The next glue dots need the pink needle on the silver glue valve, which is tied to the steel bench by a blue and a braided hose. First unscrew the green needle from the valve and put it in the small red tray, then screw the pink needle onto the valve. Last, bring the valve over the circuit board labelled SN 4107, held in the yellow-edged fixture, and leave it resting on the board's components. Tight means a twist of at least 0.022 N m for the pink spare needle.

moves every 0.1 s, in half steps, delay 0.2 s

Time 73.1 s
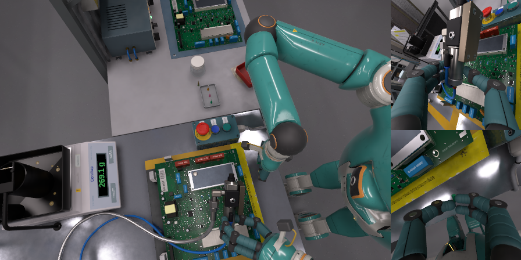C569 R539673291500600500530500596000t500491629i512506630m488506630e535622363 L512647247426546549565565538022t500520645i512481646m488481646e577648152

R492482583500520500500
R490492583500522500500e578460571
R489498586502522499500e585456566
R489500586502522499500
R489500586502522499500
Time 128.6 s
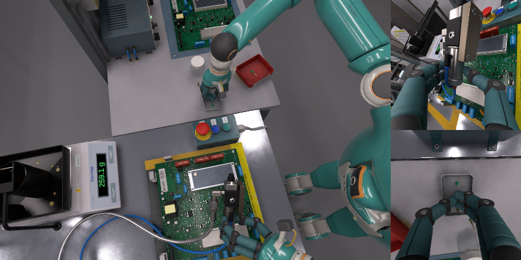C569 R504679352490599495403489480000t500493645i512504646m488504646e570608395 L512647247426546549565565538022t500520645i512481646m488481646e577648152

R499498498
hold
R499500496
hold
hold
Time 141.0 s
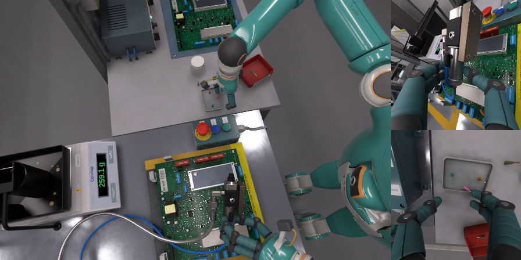C569 R514677349500600500467500594054t500464646i512535647m488535647e571607395 L512647247426546549565565538022t500520645i512481646m488481646e577648152

R505498496
R505500496
R505500496
R505500496
hold
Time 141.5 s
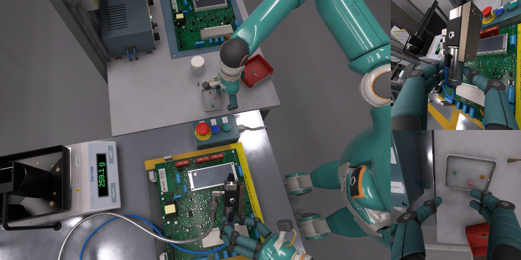C569 R515677348500600500467500594054t500464646i512535647m488535647e571606395 L512647247426546549565565538022t500520645i512481646m488481646e577648152

R503500497
hold
hold
R502498499
R500496500
R501492502
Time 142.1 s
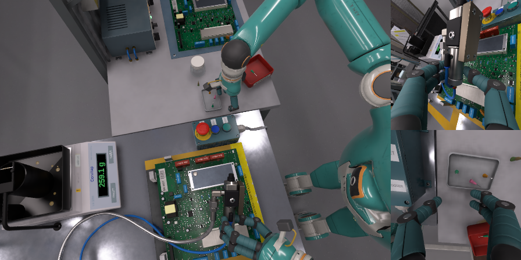C569 R516677347500600500467500594054t500464646i512535647m488535647e571606395 L512647247426546549565565538022t500520645i512481646m488481646e577648152

R501484502
R500474500
R500472500
R500474500
R500482500
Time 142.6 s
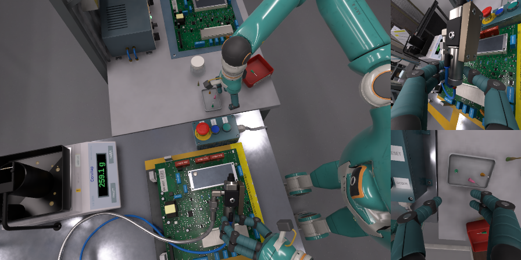C569 R516673347500600500467500594054t500464646i512535647m488535647e572605395 L512647247426546549565565538022t500520645i512481646m488481646e577648152

R500492500
hold
R500498500
hold
hold
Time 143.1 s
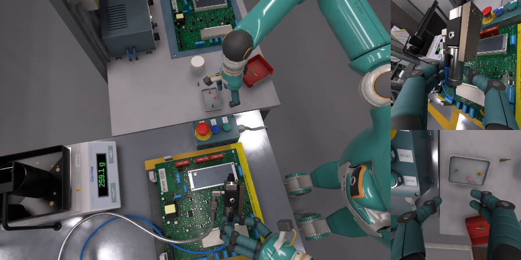C569 R516669347500600500467500594054t500464646i512535647m488535647e572604395 L512647247426546549565565538022t500520645i512481646m488481646e577648152

hold
R494500502500490500500t500492500i500508500m500508500
R485498507500478500500t500489500i500511500m500511500
R478498509500470500500m500510500
R474498511500468500500
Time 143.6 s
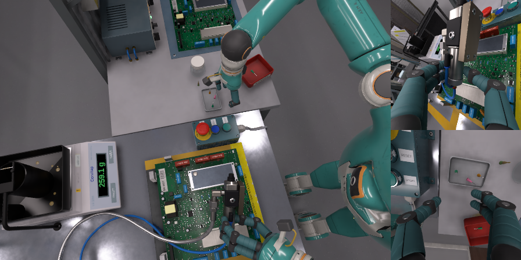C569 R515669348500600500462500592060t500460646i512539647m488538647e572605395 L512647247426546549565565538022t500520645i512481646m488481646e577648152

R474496511500466500500
R474496511500464500500
R474496511501464502500
R474496511501464502500
R474496511500466500500
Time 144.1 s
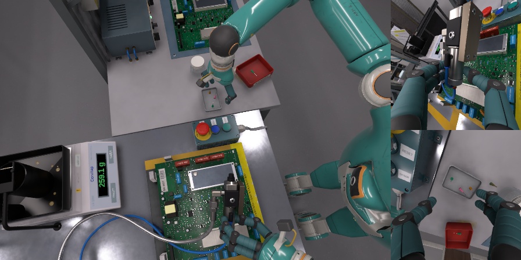C569 R508668351500600500434500575075t500453646i512546647m488545647e568607394 L512647247426546549565565538022t500520645i512481646m488481646e577648152

R474498511500466500500
R474498511500464500500
R475496513500464500500
R474496511500466500500
R474502511503466501500
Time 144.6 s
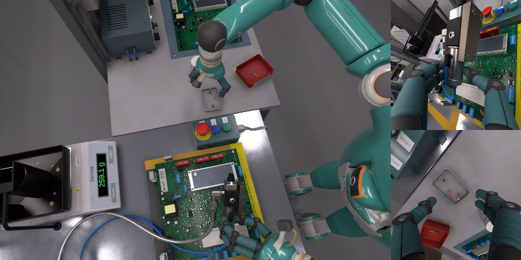C569 R501668354500600500413501549075t500453646i512546647m488545647e564610392 L512647247426546549565565538022t500520645i512481646m488481646e577648153

R478516509501472502500e487508492
R485530507500478500500e492506494
R493536504500488500500
R498534501
R502528499
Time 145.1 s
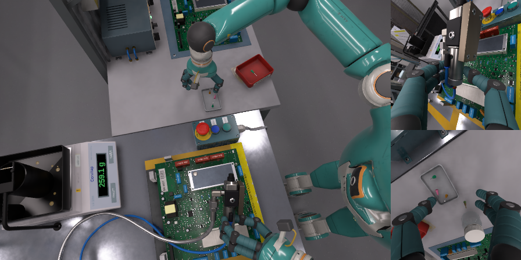C569 R495672356501600500403500525075t500453646i512546647m488546647e561613390 L512647247426546549565565538022t500520645i512481646m488481646e577648152

R502520499
R502512499
hold
hold
R500500500
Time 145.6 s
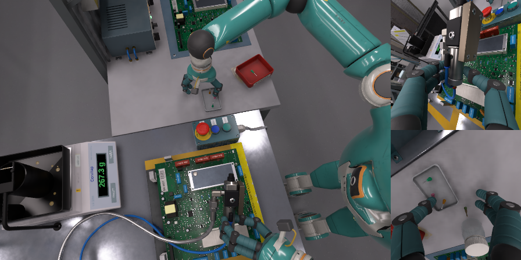C569 R495678356500600500403500525075t500453646i512546647m488546647e560615390 L512647247426546549565565538022t500520645i512481646m488481646e577648153

hold
hold
R504500501
R507500502
R507502502
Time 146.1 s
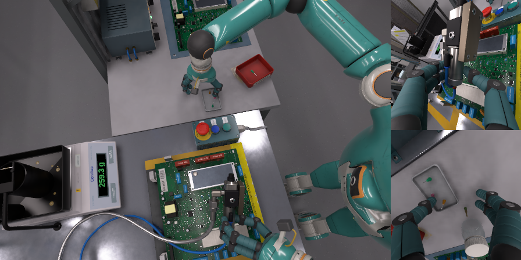C569 R495678356500600500403500525075t500453646i512546647m488546647e560615390 L512647247426546549565565538022t500520645i512481646m488481646e577648153

R504504499
R502506499
R500504500
R499502503500502500500
R497500503500504500500
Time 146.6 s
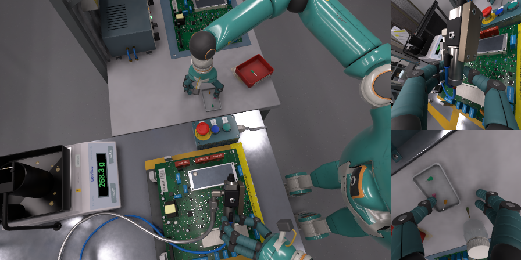C569 R496679356500600500403500525075t500453646i512546647m488546647e561614391 L512647247426546549565565538022t500520645i512481646m488481646e577648153

R497500505500508500500
R498500507500512500500
R500500506500514500500
R500500506500514500500
R501500508500514500500
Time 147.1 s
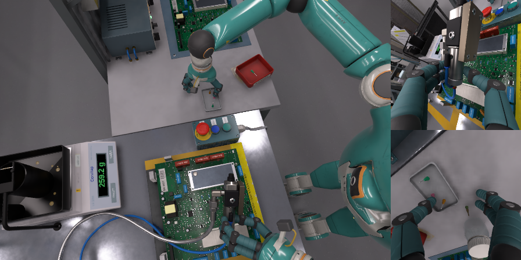C569 R495679358501600500405500532075t500453646i512546647m488546647e561615391 L512647247426546549565565538022t500520645i512481646m488481646e577648153

R500500506500512500500
R499500504501508502500
R499500503501506502500
R501500502t500499500
hold
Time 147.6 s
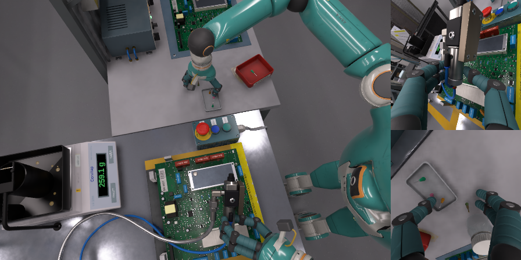C569 R495679359500600500409500542075t500453646i512546647m488546647e561614391 L512647247426546549565565538022t500520645i512481646m488481646e577648153

hold
hold
hold
hold
hold
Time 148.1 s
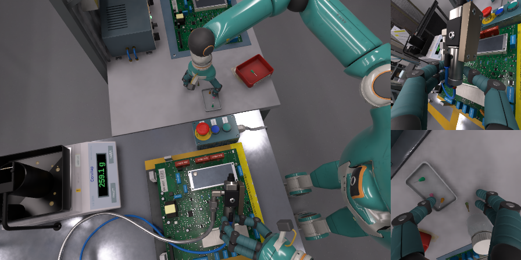C569 R495679359500600500409500542076t500453646i512546647m488546647e562614391 L512647247426546549565565538022t500520645i512481646m488481646e577648153

R498500501
R496500501
Rt500501500
R498500501
hold
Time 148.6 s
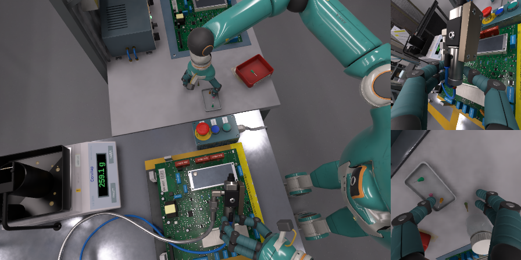C569 R495679360500600500409500542076t500452646i512546647m488546647e561614391 L512647247426546549565565538022t500520645i512481646m488481646e577648153

hold
hold
R502496499
R502484499
R502470499
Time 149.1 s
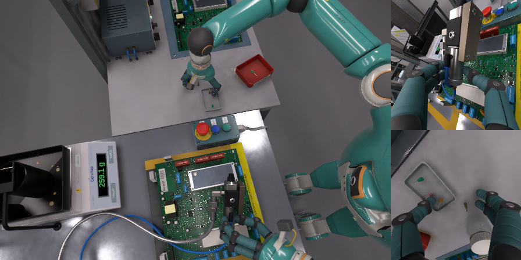C569 R494679360500600500409500542076t500453646i512546647m488546647e561615391 L512647247426546549565565538022t500520645i512481646m488481646e577648153

R500454500
R500444500
R501462502
R501488502
hold
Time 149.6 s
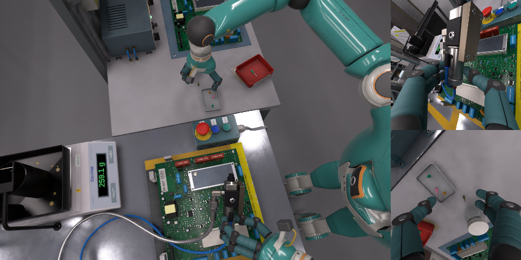C569 R495668359500600500409500542075t500453646i512546647m488546647e562612391 L512647247426546549565565538022t500520645i512481646m488481646e577648153

hold
R501500497500496500500t500504500i500496500m500496500
R505500496500492500500t500511500i500489500m500488500
R507500496501490502500t500512500i500488500
R508500493499490503500t500511500i500488500m500488500
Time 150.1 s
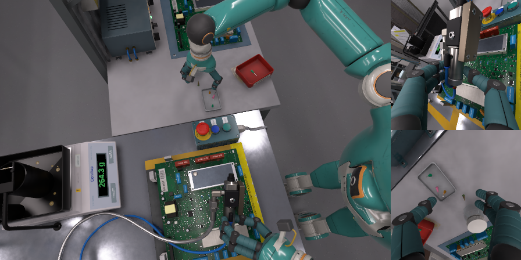C569 R495668359500600500409500540072t500455646i512544647m488544647e562612391 L512647247426546549565565538022t500520645i512481646m488481646e577648153

R508500493499488503500t500512500i500488500m500488500
R508502493499484503500t500512500i500488500m500488500
R510502492499484503500t500512500i500487500m500487500
R510500492499484503500t500513500i500487500m500487500
R510500492499484503500t500513500i500487500m500487500
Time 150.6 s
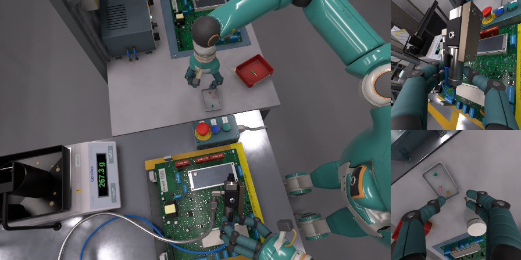C569 R497668358498600500405498530038t500472646i512528647m488527647e564611392 L512647247426546549565565538022t500520645i512481646m488481646e577648153

R510500492499484503500t500504499i500496499m500496499
R510500492499484503500t500513495i500489496m500489496
R509500495499484503500t500503499i500497499m500497499
R510502492501484502500t500511496i500490497m500491497
R510502492501486502500t500515493i500487495m500488495
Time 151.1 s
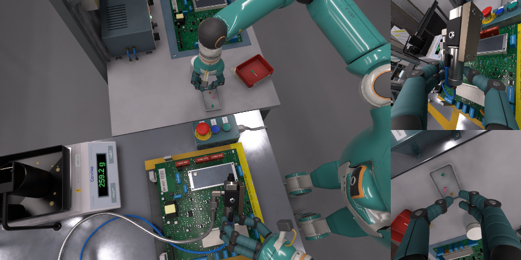C569 R499668355495600498401496514004t500489643i512511645m488511645e566609393 L512647247426546549565565538022t500520645i512481646m488481646e577648152

R510500492499484503500t500498501i500501501m500501501
R508500493499484503500t500501500i500499500m500498500
R508500493499484503500t500492504i500506503m500506503
R510500492499484503500
R510500492499484503500
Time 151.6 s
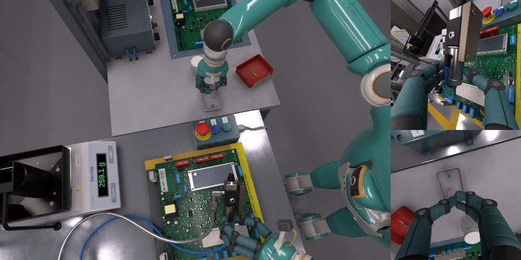C569 R501669353494600497400494501000t500494642i512506645m488506645e568608394 L512647247426546549565565538022t500520645i512481646m488481646e577648152

R510500492499486503500m500502501
R509500495499486503500
R507500496499488503500
R507500496499490503500
R505500496501492502500
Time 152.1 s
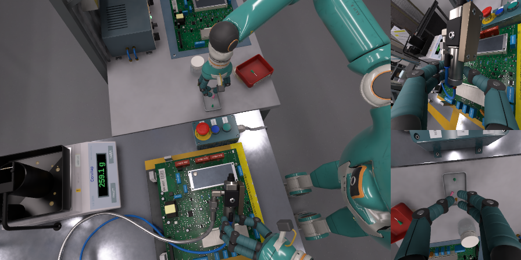C569 R504669351491600495402491485004t500489645i512510647m488511647e570607395 L512647247426546549565565538022t500520645i512481646m488481646e577648153

R503500497500496500500
hold
hold
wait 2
R501512502499494498500
R501524504501488496500
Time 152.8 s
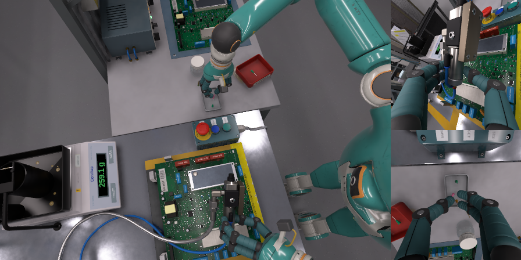C569 R505669351491599495402490480004t500489645i512510647m488511647e571606395 L512647247426546549565565538022t500520645i512481646m488481646e577648153

R501528504
R501526502501496497500
R502524499
R502522499
R502516499
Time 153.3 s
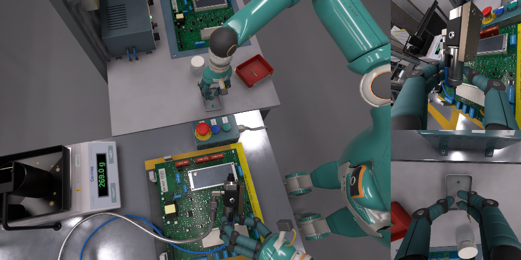C569 R505675351494600495404493475004t500489645i512510647m488511647e570608395 L512647247426546549565565538022t500520645i512481646m488481646e577648153

R500512500
hold
R502504499
hold
hold
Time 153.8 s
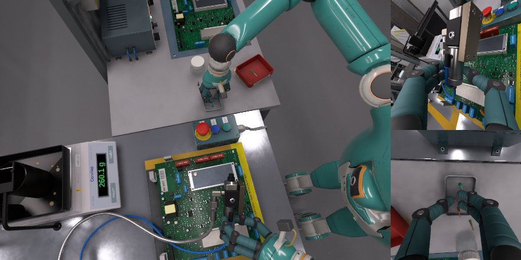C569 R505679351494600495404493474004t500489645i512510647m488511647e569610395 L512647247426546549565565538022t500520645i512481646m488481646e577648153

hold
hold
R501502502
R501504502
hold
